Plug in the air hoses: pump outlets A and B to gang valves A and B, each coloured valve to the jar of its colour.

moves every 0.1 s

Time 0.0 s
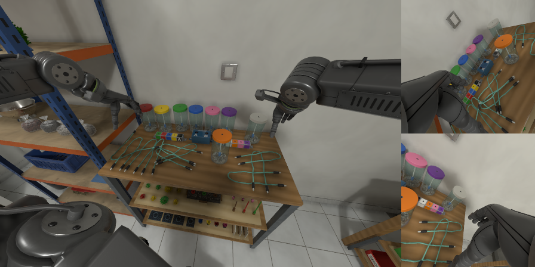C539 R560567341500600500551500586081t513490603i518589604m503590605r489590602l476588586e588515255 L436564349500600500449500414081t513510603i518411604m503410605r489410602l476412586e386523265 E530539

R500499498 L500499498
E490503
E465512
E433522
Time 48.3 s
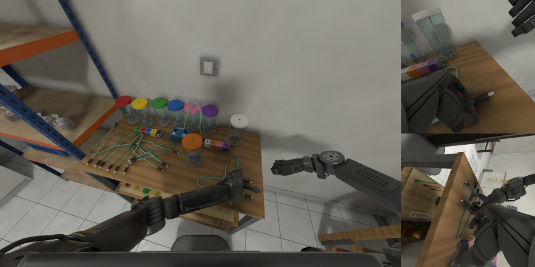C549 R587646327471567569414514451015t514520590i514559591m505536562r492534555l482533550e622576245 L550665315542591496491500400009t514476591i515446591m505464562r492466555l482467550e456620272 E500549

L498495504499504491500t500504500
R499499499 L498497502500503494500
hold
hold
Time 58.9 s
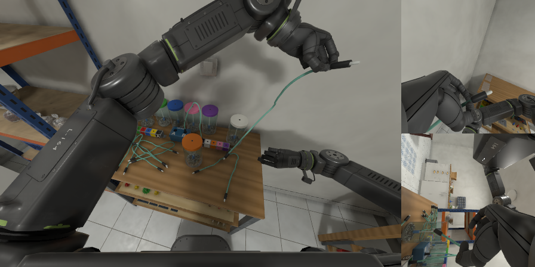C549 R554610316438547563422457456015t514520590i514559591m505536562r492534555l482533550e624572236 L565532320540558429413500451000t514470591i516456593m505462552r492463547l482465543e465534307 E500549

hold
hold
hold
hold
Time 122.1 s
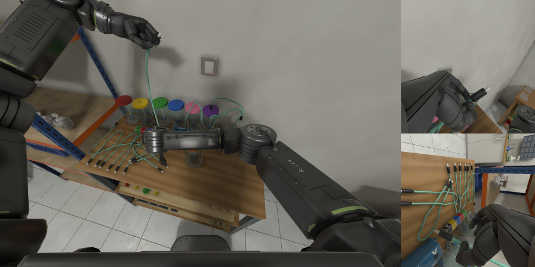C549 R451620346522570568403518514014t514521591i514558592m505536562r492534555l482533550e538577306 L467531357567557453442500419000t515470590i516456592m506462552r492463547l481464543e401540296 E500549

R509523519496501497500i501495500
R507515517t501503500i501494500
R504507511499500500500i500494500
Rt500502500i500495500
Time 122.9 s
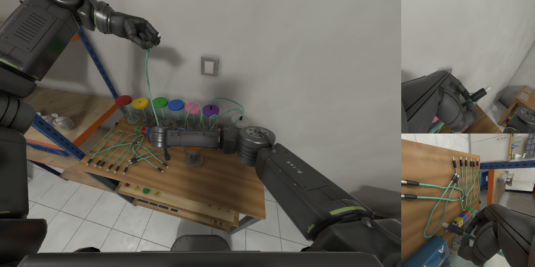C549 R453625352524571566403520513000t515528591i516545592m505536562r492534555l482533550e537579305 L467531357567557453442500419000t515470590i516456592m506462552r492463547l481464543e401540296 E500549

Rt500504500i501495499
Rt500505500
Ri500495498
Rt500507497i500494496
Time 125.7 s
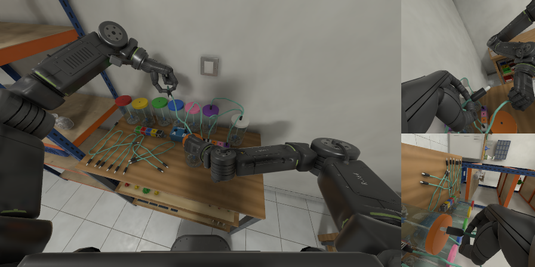C549 R494609332509557582402493516000t515530590i516544592m505538553r491536547l482535543e586581296 L473565354525595479403522486000t515470590i516456592m506462552r492463547l481464543e403546299 E500549

R529516494507503507500 L512510513521513500500
R529519497507503507500 L512509515521512500500
R528522499506504507500e525513472 L512507518522511500500
R528524502506505506500 L512506521522509500500t502482489i504517487m500500501
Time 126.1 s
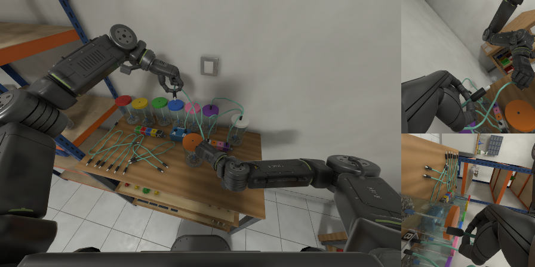C549 R504615331508551586403483519000t515530590i516544592m505538553r491536547l482535543e596586286 L477568360523597500403523506000t515470590i516456592m506462552r492463547l481464543e407548302 E500549

R527526505505506506500 L511505524523508499500t502484491i504516489
R526527509505507505500 L511505527523506499500t502481488i504518486
R524528513504508504500 L510505530524505499500t503478486i505520484e514504507
R523528516503509503500 L510505533524503499500t503476483i506522481e514503506
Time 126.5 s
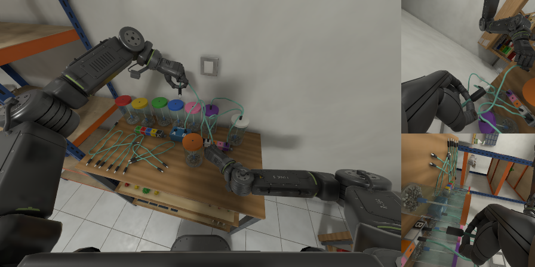C549 R513624335513547587406476526000t515530590i516544592m505538553r491536547l482535543e601591278 L481570371526594524404521520000t515470590i516456591m506462553r492463547l481464543e412550305 E500549

R521527519502510502500e501508493 L510506536525501499500t504474480i506524478e516507507
R519526523502511501500e494510497 L510508537525499500500t504472478i507525475
R517524526501512500500e490510501 L510510538525497501500
R516521529501512500500e487510504 L508512539524496501500
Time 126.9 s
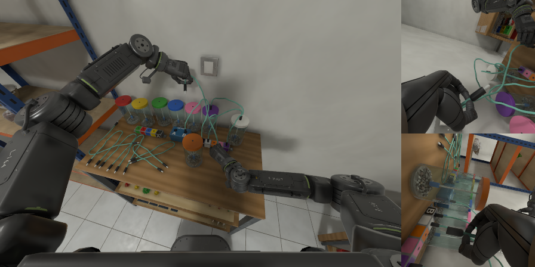C549 R520634343523546586411475538000t515530590i516544592m505538553r491536547l482535543e600594276 L484573385525583550404515524000t515469590i516455591m506462553r492463547l481464543e417552307 E500549

R514518531500512499500 L508515539524494502500i507526476
R512514533500512498500 L507519539524493503500
R511510535500512498500 L507523537523492504500
R509506536500512497500 L507528536523491504500
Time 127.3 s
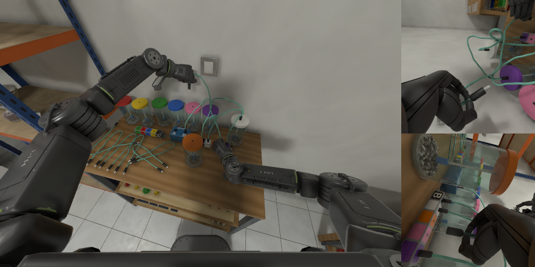C549 R525639355536545582417476550000t515530590i516544592m505538553r491536547l482535543e594597278 L487579400518567572402505520000t515468590i516455591m506462553r492463547l481464543e423557309 E500549

R508503535500511497500 L506533533522490505500
R506500534500509498500e481499517 L506538529522489506500
R506498530500507498500 L505542523520489507500
R505498524 L503543517518490507500
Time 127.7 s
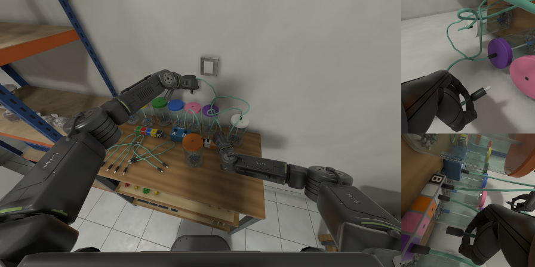C549 R528639366546544577422479558000t515530590i516544592m505538553r491536547l482535543e588598283 L488592411504548588400495508000t515468590i516455591m506462553r492463547l481464543e429565309 E500549

R504499517 L503539510515492506500
R503500511 L502533505511493505500
R502500506 L501524501508495504500
L500513498t503477482i506524480m500500499
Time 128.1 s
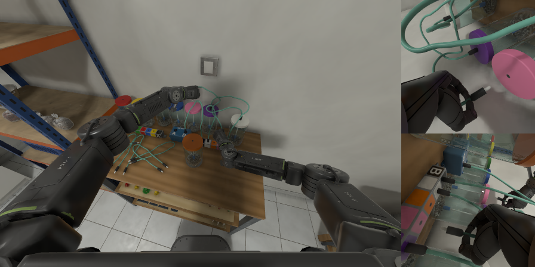C549 R529640371546544577422479559000t515530590i516544592m505538553r491536547l482535543e586597285 L488603414495536593401488499000t515468590i516455591m506462553r492463547l481464543e433571309 E500549

Lt503480486i505521484m500499498r499499499l500500499
Lt502484490i504518488
L500499497t501487492i503515491r500500499
Lt501486492m500500501
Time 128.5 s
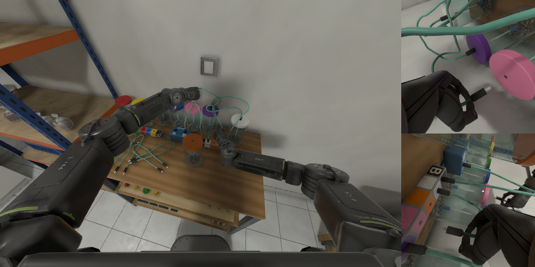C549 R529640371546544577422479559000t515530590i516544592m505538553r491536547l482535543e587597285 L489603414495535593401488499000t515469590i516455592m506461551r491463546l481464542e433572309 E500549

Lr500500501l501500501
Li503515490
hold
L500498496e500497501
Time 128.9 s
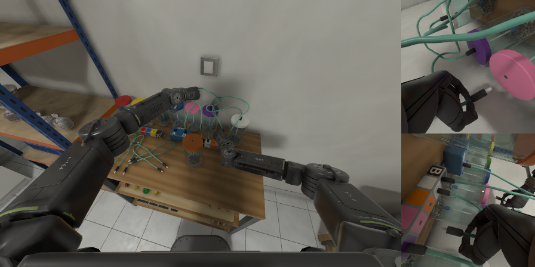C549 R529640371546544577422479559000t515530590i516544592m505538553r491536547l482535543e586597285 L489604414495535593401488499000t515470590i516456592m506461552r491463547l482464543e433572308 E500549

R499499499 L499498495r500501500e498497501
Le498498500
hold
R499499499
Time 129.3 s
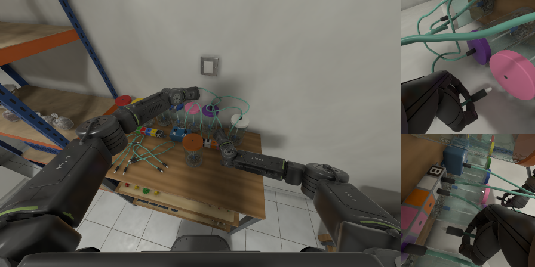C549 R529640371546544577422479559000t515530590i516544592m505538553r491536547l482535543e586597285 L488603413495535593401488499000t515470590i516456592m506461552r491464547l482464543e432571309 E500549

hold
hold
R500503499 L500501497501500497500
R500508499499500500500 L500505497502500495500
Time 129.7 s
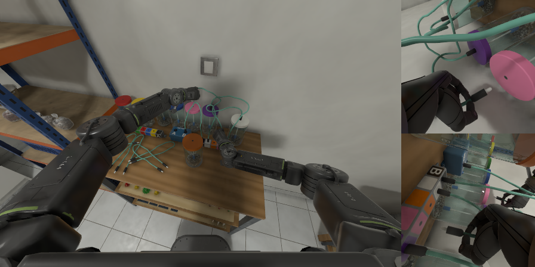C549 R529640371546544577422479559000t515530590i516544592m505538553r491536547l482535543e586597285 L488604413495535594401490499000t515470590i516456592m506461552r491464547l482464543e432571309 E500549

R500514499 L499511497503500492500
R500518499 L499516497504500491500
R500516499499500500500 L498517498503500493500
R500512499 L498516497503500495500
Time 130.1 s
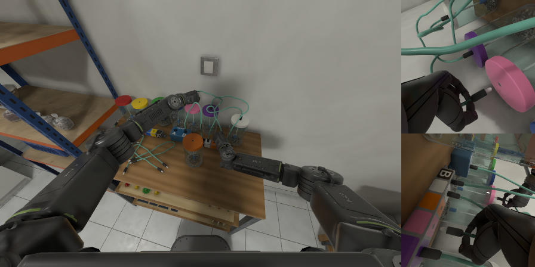C549 R529645371546545576422480559000t515530590i516544592m505538553r491536547l482535543e584599285 L488608413499532595400498499000t515470590i516456592m506461552r491464547l482464543e434580306 E500549

R500507499 L498510497
L500504497
hold
hold
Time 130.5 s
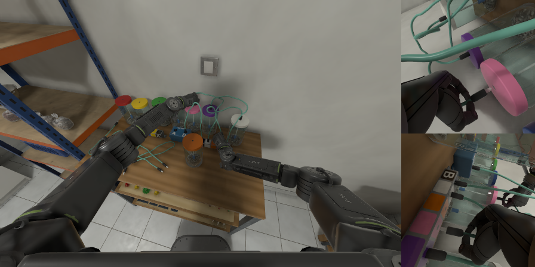C549 R529647371546545576422480559000t515530590i516544592m505538553r491536547l482535543e584600285 L488611413499531595400500499000t515470590i516456592m506461552r491464547l482464543e436584305 E500549

hold
hold
hold
hold
R500500500 L500499497
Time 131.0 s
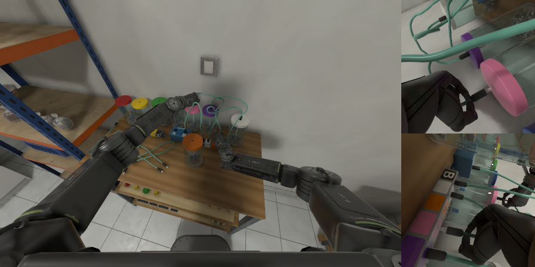C549 R529647371546545576422480559000t515530590i516544592m505538553r491536547l482535543e584600284 L488611413499531595400500499000t515470590i516456592m506461552r491464547l482464543e436584305 E500549

R499501501 L499500497
R499503501 L499502497
R499505500 L499504497
R500506499 L500505497
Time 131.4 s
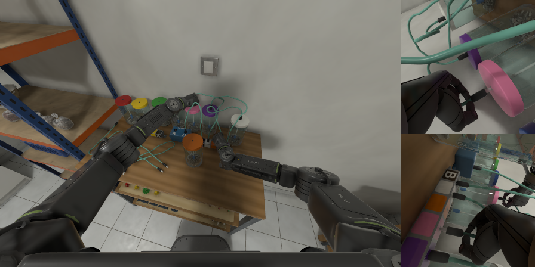C549 R529649372546545576422480559000t515530590i516544592m505538553r491536547l482535543e583601285 L488612413499531595400500499000t515470590i516456592m506461552r491464547l482464543e436585304 E500549

R500506499 L500505497
hold
L500502498t502484491i504516489
Lt502481488i504518486
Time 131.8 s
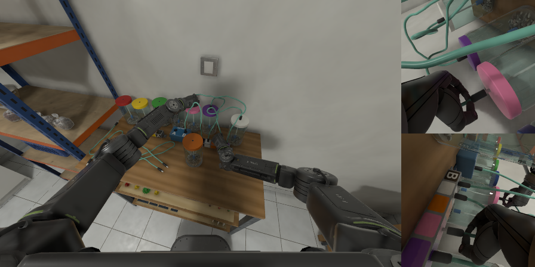C549 R529650372546545576422480559000t515530590i516544592m505538553r491536547l482535543e582601285 L488613414499531595400500499000t515470590i516456592m506461552r491464547l482464543e438586305 E500549

Lt503479485i505521483
Lt503476483i506522481
Lt504474480i506524478
Lt504473478i507525476
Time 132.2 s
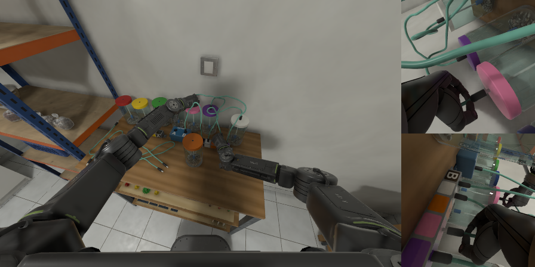C549 R529650372546545576422480559000t515530590i516544592m505538553r491536547l482535543e582601285 L488613414499531595400500499000t515469590i516456591m506461552r491464547l482464543e438586305 E500549

R501502499 L500501499
R502502498 L500501500
R503507498e499500501 L499506501
R503517499 L498515502
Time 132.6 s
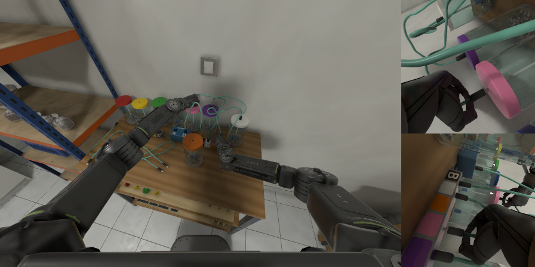C549 R529650372546545576422480559000t515530590i516544592m505538553r491536547l482535543e582601285 L488614415499531595400500499000t515468590i516455591m506461552r491464547l482464543e439586305 E500549

R503520500 L499520501
R502517500 L499517500
R501510500i506477481 L499510500
R499499501 L500499500
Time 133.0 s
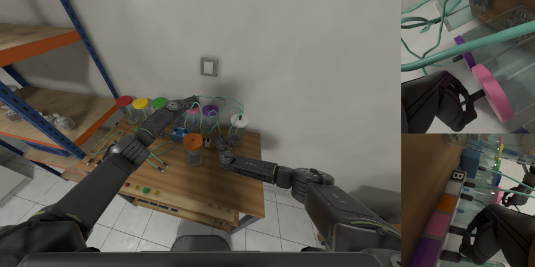C549 R530653373546545576422480559000t515531590i516545591m505538553r491536547l482535543e581602287 L488616416499530595400501499000t515468590i516455591m506461552r491464547l482464543e444586306 E500549

R499494500 L501495499
hold
R500496498t503523484 L501496496
L501496495500500500500
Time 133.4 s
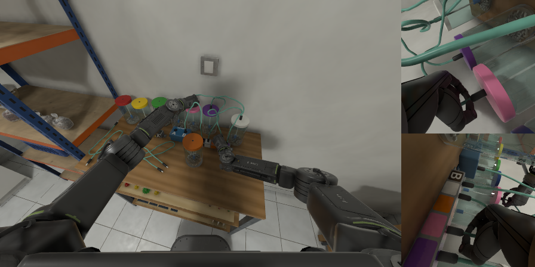C549 R529651371546546576422480559000t515531590i516544592m505538553r491536547l482535543e582601284 L488615414499531595400500499000t515468590i516455591m506461552r491464547l482464543e441586304 E500549

hold
L501497496
hold
hold
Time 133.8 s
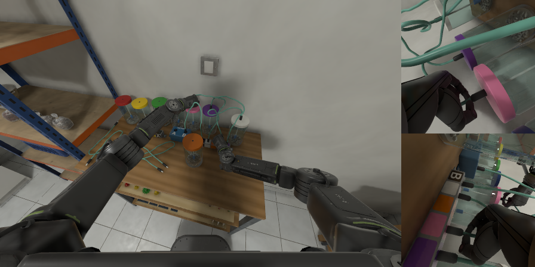C549 R529651371546545576422480559000t515531590i516544592m505538553r491536547l482535543e582601284 L488615414499531595400500499000t515468590i516455591m506461552r491464547l482464543e440586304 E500549

Lt504474479
Lt504476481i507525479
Lt504477482i506524480e506503499
Rt503522484i506478481 Lt503477483i506524481e509506497
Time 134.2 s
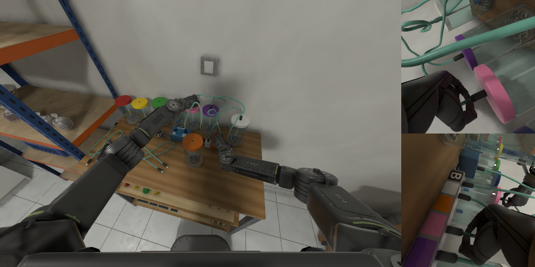C549 R529651371546545576422480559000t515531590i516544592m505538553r491536547l482535543e582601284 L488615414499531595400500499000t515468590i516455591m506461552r491464547l482464543e440586304 E500549

Rt503522485i505478482 Lt503478484i506523482m500501501l500501500
R501499499t502515490i504485488m500500502r500500501l500500501 Lt502484490i504516488m500501503r500500501l500501501e509505498
Rt500501498i500501497m500499506r500498505l501499505 Lt500499497i501500497m499502506r500501503l500501502
R500500499t499491500i498513499m500499507r500498507l500499504 Lt499509501i499487500m499499506r500503506l501503505
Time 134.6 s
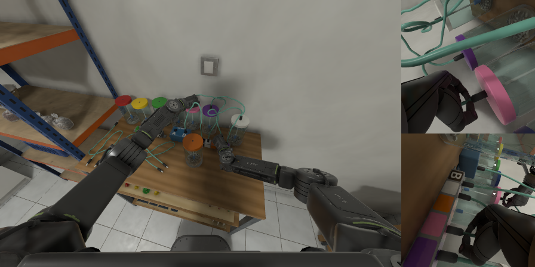C549 R529652371547545576422480559000t515530589i516546591m505537557r492534550l482534546e582602284 L488615414499531595400500499000t515470590i516454591m505463556r491465549l481466544e442588303 E500549

Rt499489501i498515500m500500504r500499507l501499505 Lt499512501i498485500m500500507r500502507l501502506
Rt499489502i498513501m500500502r500500505l500499503 Lt499512501i498487501m500500505r500501506
R499499497t499495500i499505500m500500503 L498499496t499505500i499495500m500501503
R497499495t500499500i500501500r500500503l500500501 L496498493l500499501
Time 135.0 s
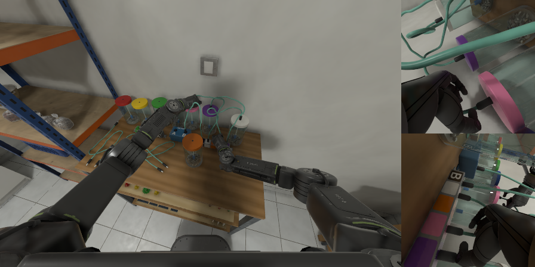C549 R529651371546545576422480559017t514519591i514560591m505536561r492534556l482533549e582602284 L488615414499531595400500499017t514482591i514440591m505463562r492467556l482467550e442589303 E500549

R493498490i500499500l500500501 L495498488t500499500i500501500
R488498483 L492497479
R484498475499500501500r500500499 L488496471t500499500
R486499468495498502500e507500495 L476494467
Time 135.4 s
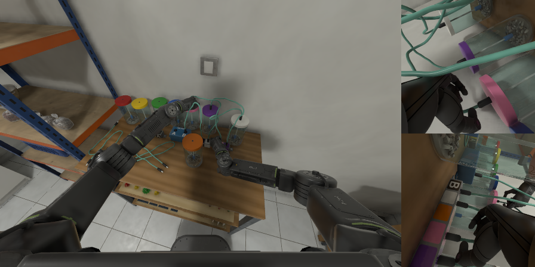C549 R525651365546546576422480559016t514519591i514559591m505537562r492534557l482533550e582603283 L484614407499531595400500498016t514481591i514441591m505463562r491467556l482467550e432592300 E500549

R492500463490495504500 L465493467499500499500
R503502458485493506500r500500499 L455492464496499499500
R511503455481492508500 L452492460493499499500
R518502453479492508500 L454494453489498498500
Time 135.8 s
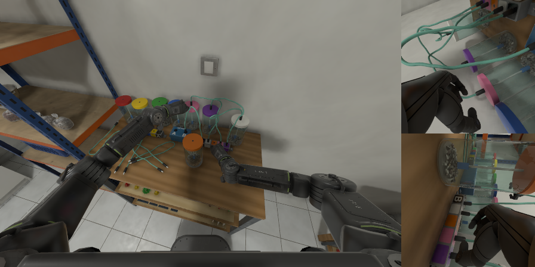C549 R526653351536562570419484556016t514520591i514559591m505537562r492534556l482533550e591600279 L470612395498536593400501497016t514480591i514441591m505463562r491467556l482467550e414595291 E500549

R519502453479492508500 L459497448485497497500
R520500453479491508500e538472485 L467502445481496496500
R519499454479491508500e535469486 L475507444478496496500
R517497454478492508500 L483511445477495496500
